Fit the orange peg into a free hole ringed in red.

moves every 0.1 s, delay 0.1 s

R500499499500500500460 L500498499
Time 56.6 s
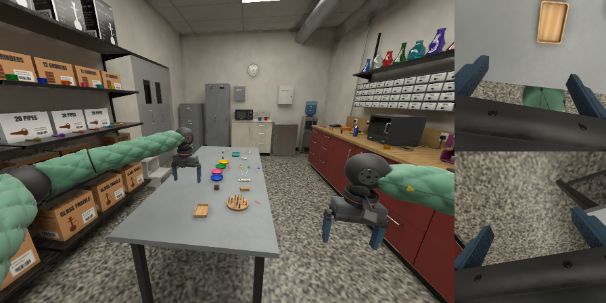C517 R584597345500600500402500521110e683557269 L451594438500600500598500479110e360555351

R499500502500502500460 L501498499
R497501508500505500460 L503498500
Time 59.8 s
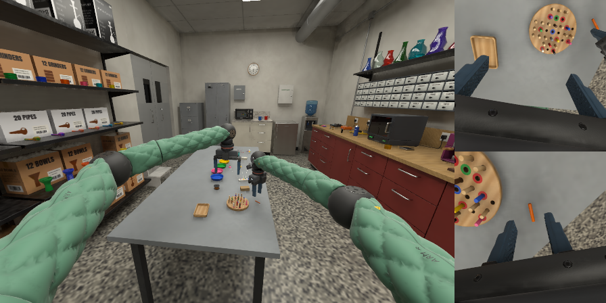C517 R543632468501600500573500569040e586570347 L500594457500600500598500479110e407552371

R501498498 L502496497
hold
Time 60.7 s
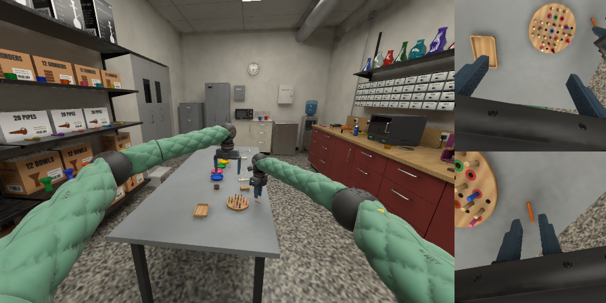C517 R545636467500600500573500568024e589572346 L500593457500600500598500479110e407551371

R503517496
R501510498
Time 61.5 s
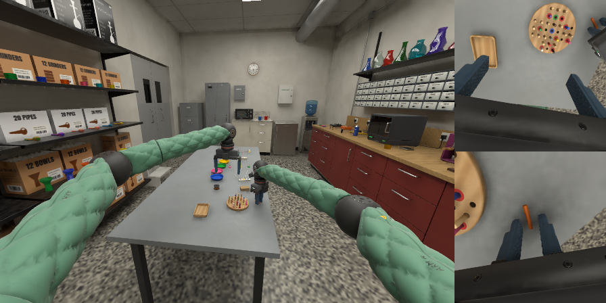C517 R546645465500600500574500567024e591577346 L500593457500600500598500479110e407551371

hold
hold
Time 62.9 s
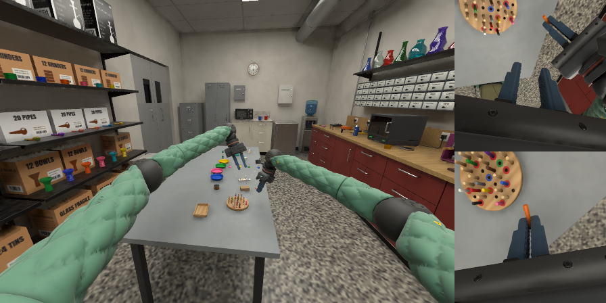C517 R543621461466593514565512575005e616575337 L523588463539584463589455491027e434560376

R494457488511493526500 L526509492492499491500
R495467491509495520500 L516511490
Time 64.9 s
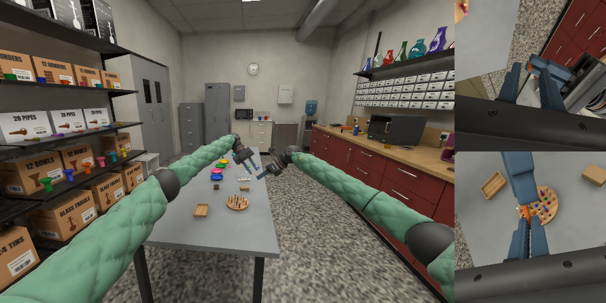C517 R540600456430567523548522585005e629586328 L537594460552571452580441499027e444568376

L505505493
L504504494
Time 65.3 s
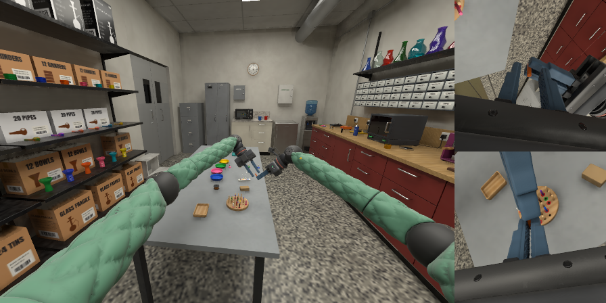C517 R540600456430567523548522585005e629586328 L539597458552571452580441499027e443571376

L499498498500500500474
hold
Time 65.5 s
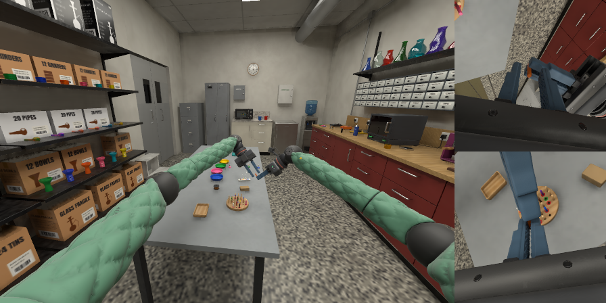C517 R540600456430567523548522585005e629586328 L539597458552571452580441499027e443571376

hold
hold
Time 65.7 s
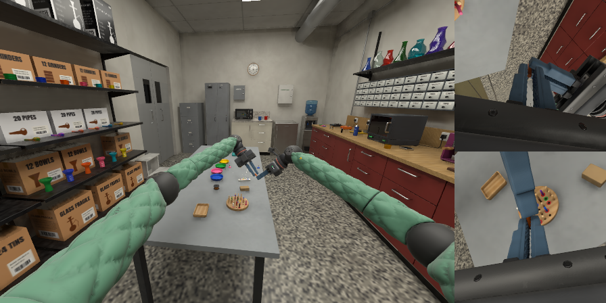C517 R540600456430567523548522585005e629586328 L539597458552571452581441499006e443571376

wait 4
L499499497
L498499497
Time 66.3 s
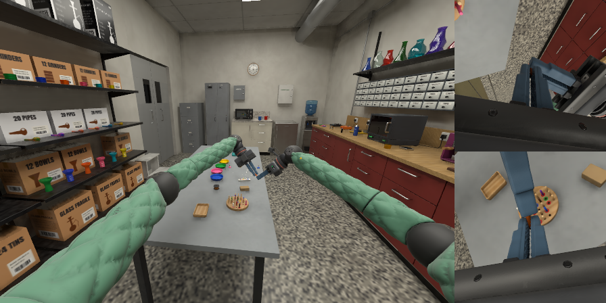C517 R540600456430567523548522585005e629586328 L539597458552571452581441499005e443571376

hold
hold
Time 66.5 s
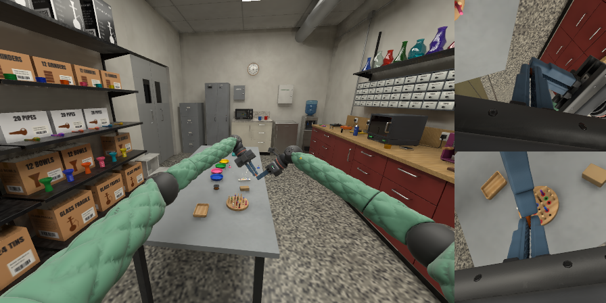C517 R540601456430567523548522585005e629586328 L538597458552571452581441499005e442571376

hold
R501498499501500500525
hold
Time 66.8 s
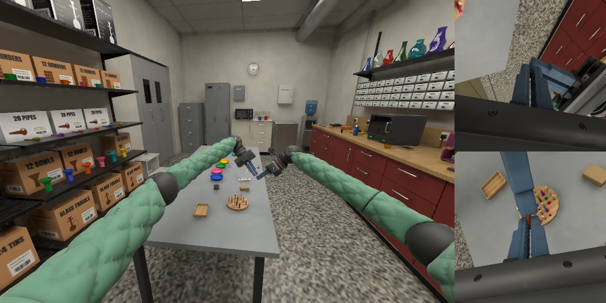C517 R540601456430567522548522585005e629586328 L538597458552571452580441499005e442571376

hold
R499498499
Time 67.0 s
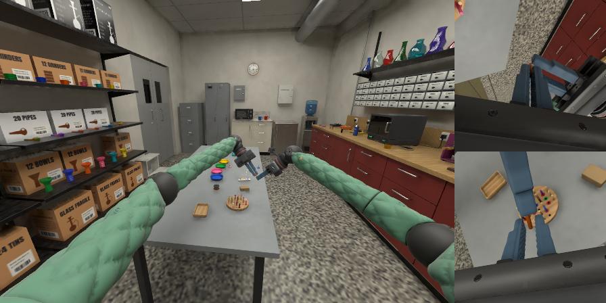C517 R540601456430567523548521585026e629586328 L538597458552571452581441499005e442571376

R501497498
R505492497
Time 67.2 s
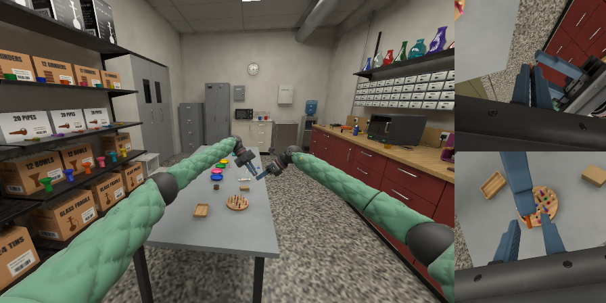C517 R540600456430567523548521585030e629586328 L538597458552571452581441499005e442571376

R514490498 L499499499501500501500
R526494501 L496502501503500503500
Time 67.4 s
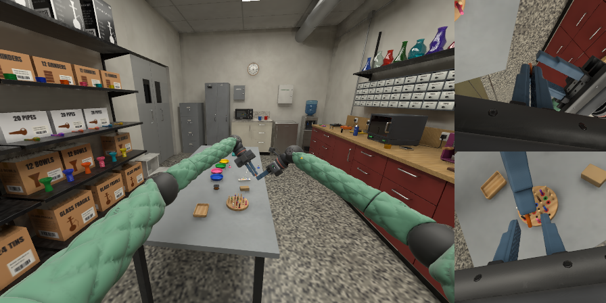C517 R541600455430567523548521585030e630586327 L538597458552571452581441499005e442571376

R537503507 L490508504507500508500e515491500
R545514514 L483516509512500514500e511487500
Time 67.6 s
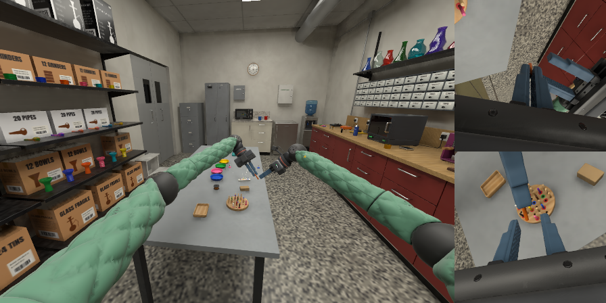C517 R546598456430567523548521585030e632585327 L538597458550573453582442498005e442571376

R546521518 L478522513517500519500
R541522518 L475527515520500521500
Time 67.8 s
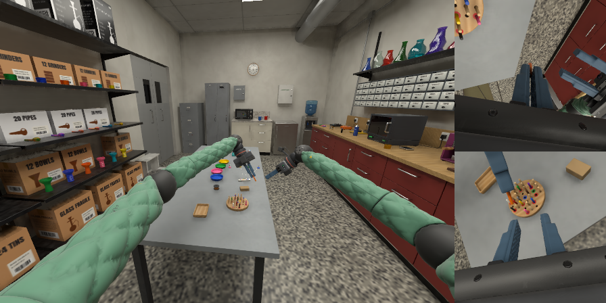C517 R556601459430567523548521585030e632586326 L534601460543581460587451494005e440568376

R536519516 L473530517522500523500
R524512510 L473530516521500523500
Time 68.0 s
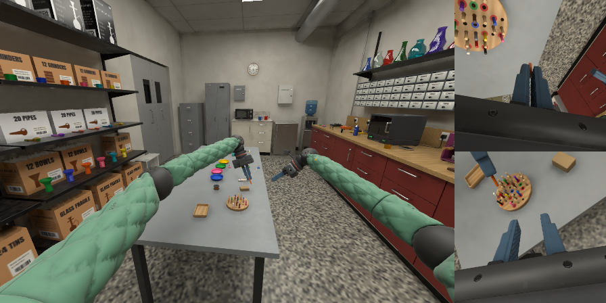C517 R565607463429567523548522585030e631587327 L529607464530591472593466488005e437566376

R513506505 L477527513519500520500
R504501501 L485522508513500514500e509502501
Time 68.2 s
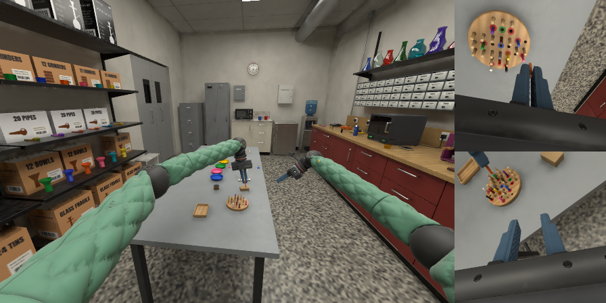C517 R571610465429567523548522585030e630587327 L524615467514598487597484484005e434564376

L491521504507500508500e514506501
L496521501503500503500
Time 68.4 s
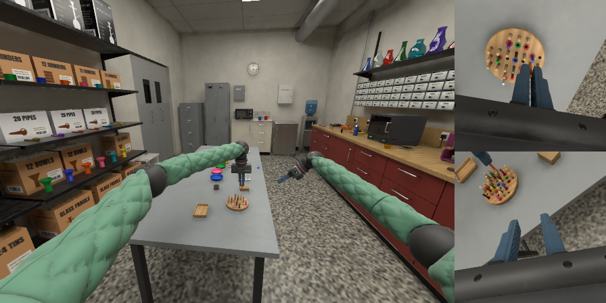C517 R573611466429567523548522585030e629587327 L520620470503600497598497483005e433563376

L498522499
L499521499
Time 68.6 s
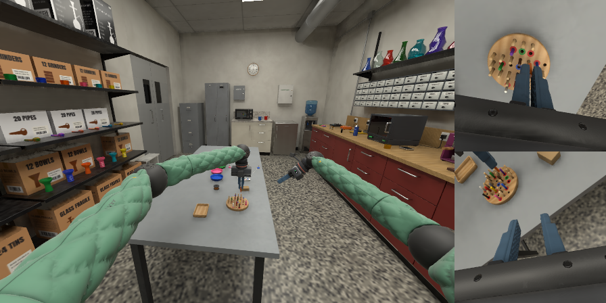C517 R573611466430567523548521585030e629587328 L519624470500600500599500483005e433564376

L500518498
L500511498
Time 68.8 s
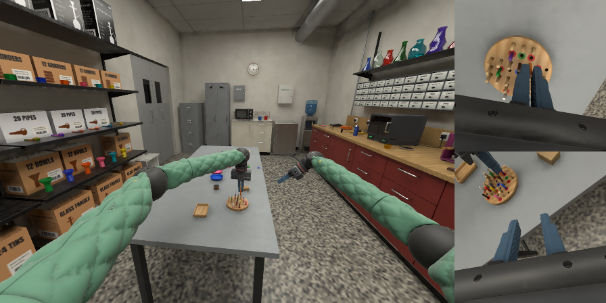C517 R572611466430567523548521585030e629587327 L519629470500600500599500483005e433567376

L499506498
hold
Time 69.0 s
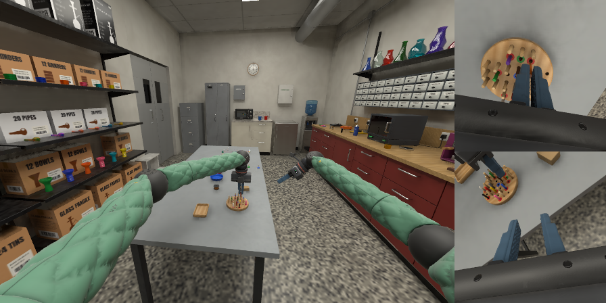C517 R572611466430567523548521585030e630587327 L519632470500600500599500483005e433569376

hold
hold
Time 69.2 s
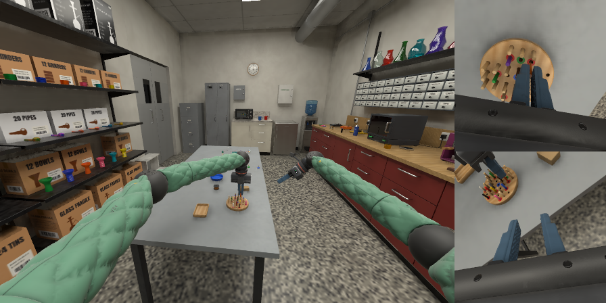C517 R573611466430567523548521585030e630587327 L519633470500600500599500483005e433569376

L500499499
hold
L500500499
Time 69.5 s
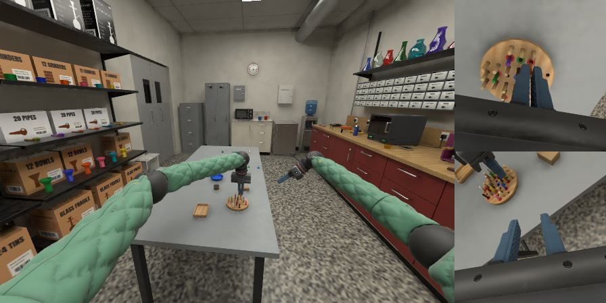C517 R573611466430567523548521585030e629587327 L519633470500600500599500483005e433569376

L500501499
L500502498
